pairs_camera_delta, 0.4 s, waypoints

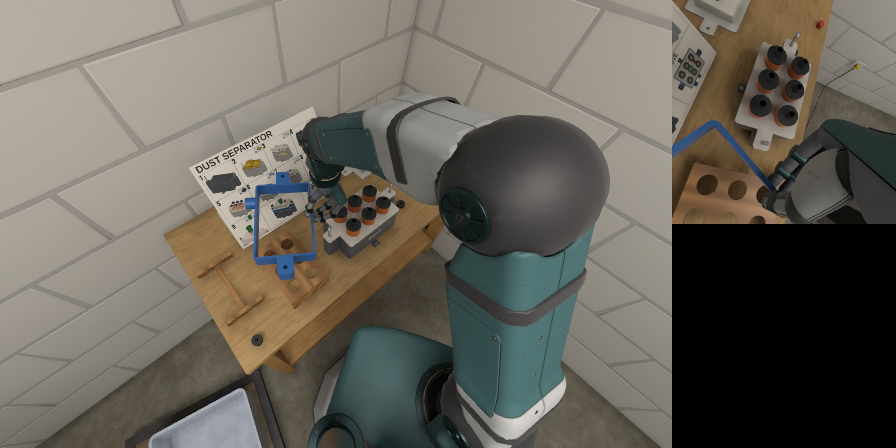R -54 -24 692, -56 58 59, 79 17 59, 5, tips 16 32 124, 21 52 125, 4 52 125. Base. Head 21 58. Camera 826, 0 -53 -85

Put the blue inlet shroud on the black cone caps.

position x=+19 y=-31 z=+19 rotation rx=+1.6 ry=-15.8 rz=-21.1 grip=-5 thumb thumb_x=+1 thumb_y=+14 thumb_z=-4 index index_x=-1 index_y=-9 index_z=-3 middle middle_x=+0 middle_y=-3 middle_z=-1 | base forward=+0 left=+0 turn_left=+0.0
